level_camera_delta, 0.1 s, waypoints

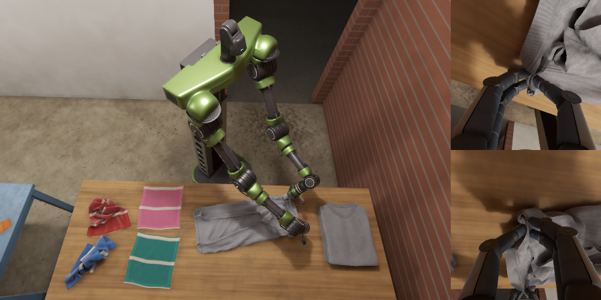R 412 1467 213, -5 100 -1, -99 -5 -16, 0, tips 0 -6 144, 12 12 146, -12 10 147. L 410 1469 415, -3 100 -2, -93 -4 -37, 0, tips 0 16 144, 12 -1 145, -12 0 146. Base. Camera 2293, 0 89 46, 100 0 0

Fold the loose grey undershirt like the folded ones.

R482458500501500495500t500525485i500480491m500477489 L483459500499500496501t500476488i500517490m500521488 B500500500
